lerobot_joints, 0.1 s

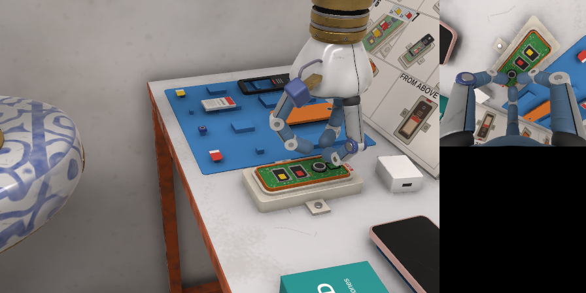R joints 17 33 -2 100 1 47 -115, 508 -151 45, -1 0 -100, -8 100 0, 17, tips 0 -17 133, 14 8 133, -14 8 132. Torso joints 451. Camera 228 -538 337, 30 80 -52, 93 -36 -1
{"j1.pos": 16.9, "j2.pos": 33.0, "j3.pos": -2.2, "j4.pos": 100.2, "j5.pos": 1.5, "j6.pos": 47.3, "j7.pos": -114.5, "grip.pos": 12, "thumb_x.pos": 0.0, "thumb_y.pos": -16.6, "thumb_z.pos": 132.9, "index_x.pos": 14.4, "index_y.pos": 7.9, "index_z.pos": 132.6, "middle_x.pos": -13.9, "middle_y.pos": 8.1, "middle_z.pos": 132.4, "t1.pos": 451.3}

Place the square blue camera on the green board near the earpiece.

{"j1.pos": 12.9, "j2.pos": 28.8, "j3.pos": -3.6, "j4.pos": 105.6, "j5.pos": 2.4, "j6.pos": 46.2, "j7.pos": -105.5, "grip.pos": 13, "thumb_x.pos": 0.0, "thumb_y.pos": -16.7, "thumb_z.pos": 132.9, "index_x.pos": 15.3, "index_y.pos": 8.8, "index_z.pos": 132.6, "middle_x.pos": -14.8, "middle_y.pos": 9.1, "middle_z.pos": 132.4, "t1.pos": 451.3}
